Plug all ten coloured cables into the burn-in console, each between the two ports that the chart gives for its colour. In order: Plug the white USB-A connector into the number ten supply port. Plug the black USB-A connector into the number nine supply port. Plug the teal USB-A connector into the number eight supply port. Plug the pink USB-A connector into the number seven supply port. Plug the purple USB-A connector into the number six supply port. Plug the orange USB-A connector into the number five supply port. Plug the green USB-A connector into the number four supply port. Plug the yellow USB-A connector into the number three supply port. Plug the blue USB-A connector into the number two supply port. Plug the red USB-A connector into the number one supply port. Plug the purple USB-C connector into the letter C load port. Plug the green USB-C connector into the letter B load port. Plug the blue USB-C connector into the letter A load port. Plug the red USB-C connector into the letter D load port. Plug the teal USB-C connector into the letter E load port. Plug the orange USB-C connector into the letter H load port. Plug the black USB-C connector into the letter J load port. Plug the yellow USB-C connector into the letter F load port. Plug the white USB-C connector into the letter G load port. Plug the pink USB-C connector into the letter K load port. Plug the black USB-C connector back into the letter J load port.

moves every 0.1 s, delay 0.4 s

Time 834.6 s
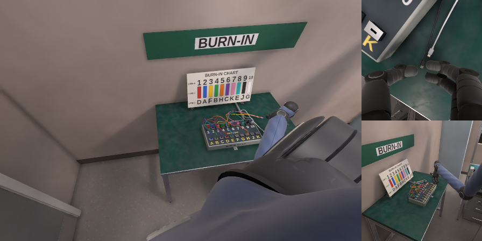C550 R653730410499600500565500576016t500480659i515518660m485518660e579681304 E465550

hold
R501497498
hold
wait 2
R500499499
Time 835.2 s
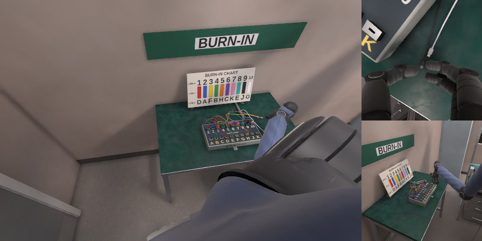C550 R654730409500600500565500576016t500480659i515518660m485518660e579681303 E465550

R500501499
R499503499500501500500
R499504499
R499504500
R500504500
R500504499
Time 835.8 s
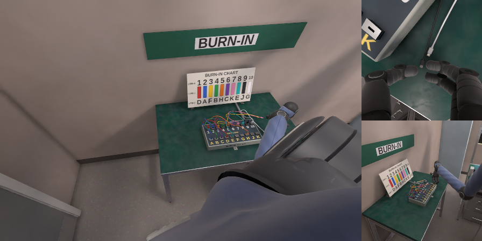C550 R654731409500600500566500576016t500480659i515518660m485518660e579681304 E465550

R500504499
R499503499
R499502499
R500502498
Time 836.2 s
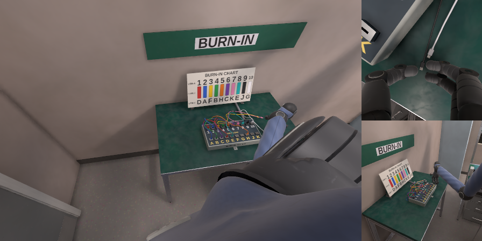C550 R654733410500600500566500575016t500480659i515518660m485518660e578681304 E465550

R500503498
R500503499
R500498499
hold
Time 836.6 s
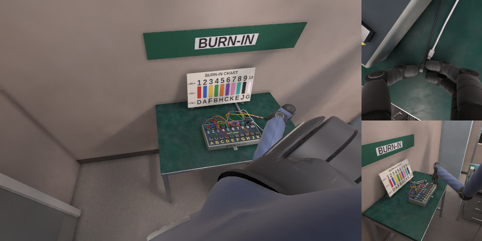C550 R653735410500600500566500575016t500480659i515518660m485518660e578681304 E465550

hold
hold
hold
hold
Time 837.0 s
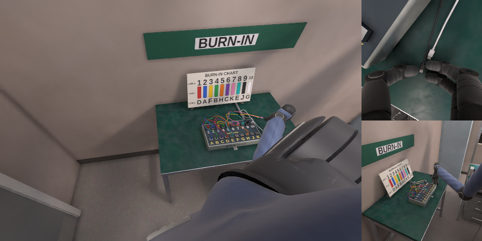C550 R654736410500600500566500575016t500480658i515518660m485518660e578681305 E465550

hold
R502498501500501499500
R505498503
R509499506
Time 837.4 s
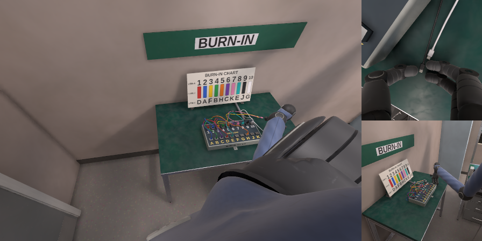C550 R654736410500600500566500575016t500480658i515518660m485518660e578681304 E465550

R510499507
R510498507
R509498507
R508498506
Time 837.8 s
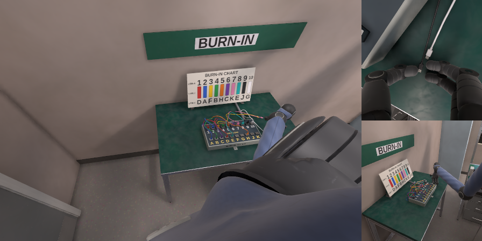C550 R655736411501600500567500574016t500480658i515518660m485518660e580680306 E465550

R505498504
R501498501
R497498497
R493498494
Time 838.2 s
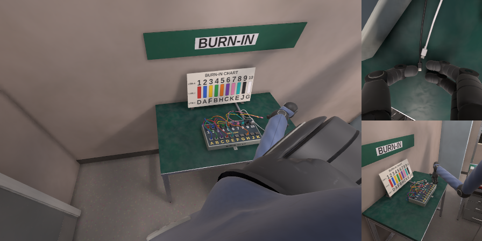C550 R660736415500600500567500574016t500480658i515518660m485518660e582678310 E465550

R490498492
R489499493
R490499494
R492499497
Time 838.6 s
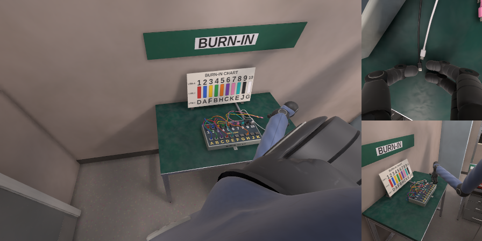C550 R660736415500600500567500574016t500480658i515518660m485518660e581678309 E465550

R494499499
R496499502
R497499503
R498499504
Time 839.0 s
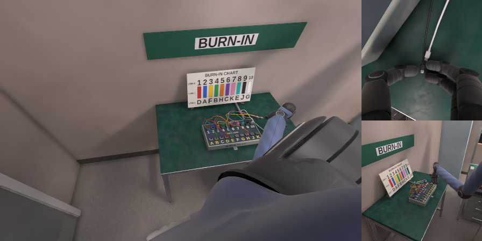C550 R655736413501600500567499574016t500480658i515518660m485518660e579680307 E465550

R499499504
hold
Rt500499501
Ri500500501
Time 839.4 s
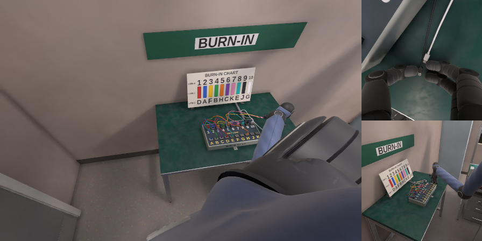C550 R654736414501600500567500574015t500480658i515518660m485518660e579680307 E465550

hold
hold
R502499497i500501501
R505498495
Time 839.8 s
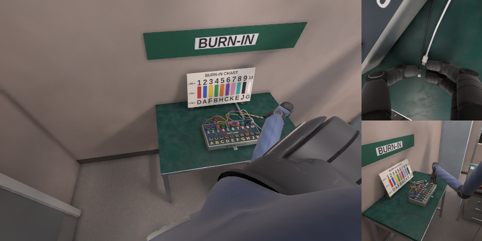C550 R654736415500600500567500574016t500480658i515518660m485518660e579679308 E465550

R506498493500498500500
R506498493500496500500t500504500i500496500m500496500
R503498495t500505500i500495500
R500498496t500500499i500499499m500501500
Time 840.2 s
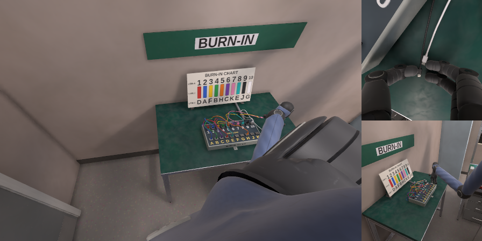C550 R654736415500600500567500574016t500480659i515518660m485518660e580679308 E465550

Rt500501499i500499499m500499500
R498499498t500501499i500499499
R497499500
R496499501t500500501i500500501m500500501
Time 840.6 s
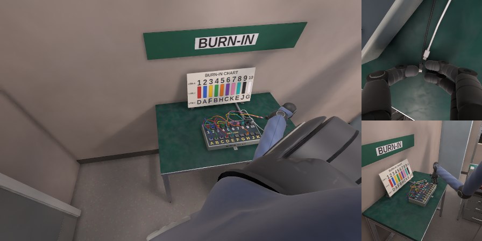C550 R656735413500600500564500577009t500484659i515515660m485515660e579680307 E465550

R496498503t500501500i500499500m500499500
R495498504t500500501i500500501
R495499504t500502499i500499499
R495499503m500499499
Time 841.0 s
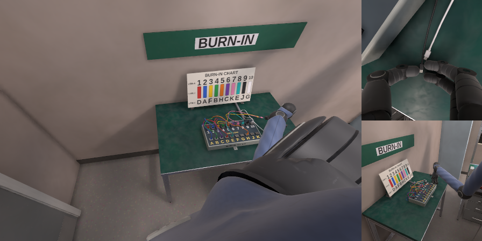C550 R655736413500600500564500577008t500484658i515514659m485515660e579680307 E465550

R497499502i500499500
Rm500499500
R500498499
hold
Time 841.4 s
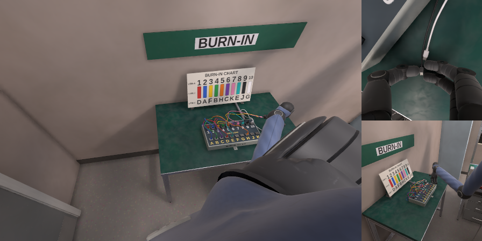C550 R653736415500600500564500577007t500485658i515514659m485514660e579680308 E465550

R500498499500499500500
R500498498500494500500
R500499498500489500500t500499500m500501500
R500499498500486500500
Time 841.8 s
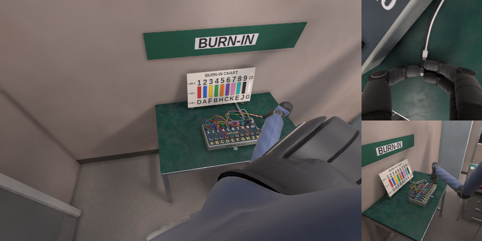C550 R653736415500600500564500577006t500485658i515513659m485514660e579680308 E465550

R499498499500487500500
R498498499501491500500
R497499500501495500500
R496499500m500499500
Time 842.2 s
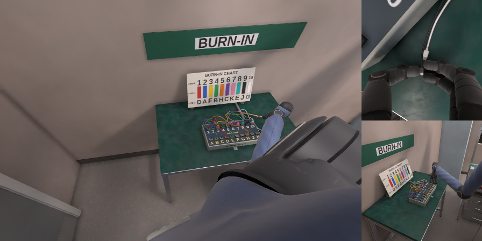C550 R653736415500600500555500583006t500485658i515513660m485514660e578680308 E465550

R496498501500501500500i500501500
R497499501500505500500
R498499500500508500500
R499498499500507500500
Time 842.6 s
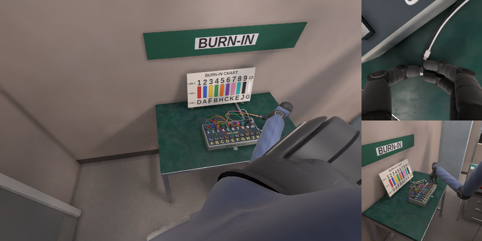C550 R652736415501600500545500589007t500484658i515513660m485515660e577680308 E465550

hold
hold
hold
hold
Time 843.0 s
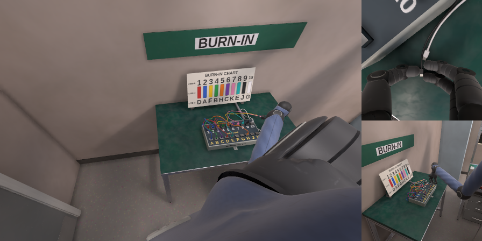C550 R651736416501600500552500586007t500484658i515514659m485514660e577680308 E465550

R499499499
R498499499
R496499498
R496499498
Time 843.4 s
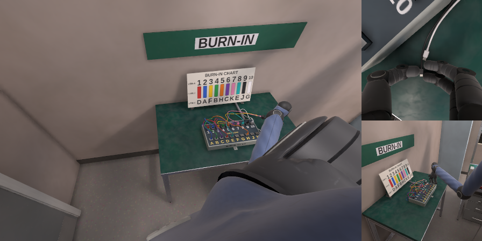C550 R651736416500600500553500585007t500484658i515514659m485514660e577680308 E465550

R496498499
R497498500m500501500
R498499500i500499500
R499499500
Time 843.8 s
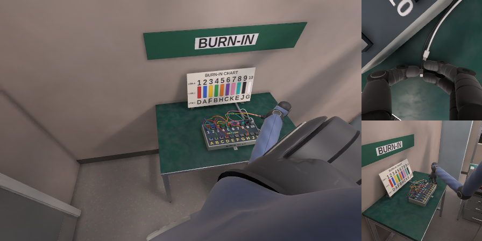C550 R650736416501600500553500585007t500484658i515514659m485514660e577680307 E465550

hold
hold
Rt500501500
Ri500501500
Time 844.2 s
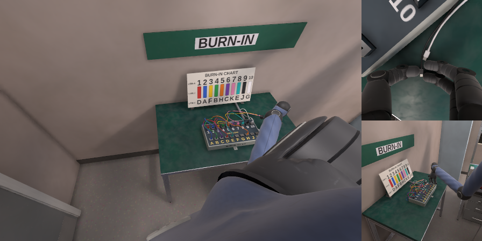C550 R649736416501600500553500585007t500484658i515514659m485514659e577680307 E465550

hold
hold
hold
hold
